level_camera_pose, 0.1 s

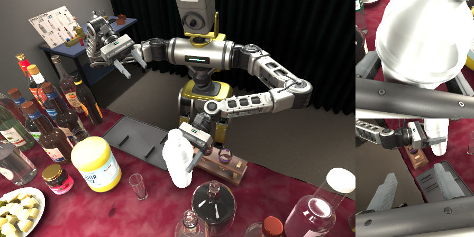R -182 374 666, 62 54 -57, -73 12 -67, 60. L -52 566 407, -60 34 -72, -77 0 64, 85. Base. Camera 694, -6 68 73, 100 9 0
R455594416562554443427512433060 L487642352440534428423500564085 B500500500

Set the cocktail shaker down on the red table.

R460597404563552442428510431060 L487643352440534428423500564075
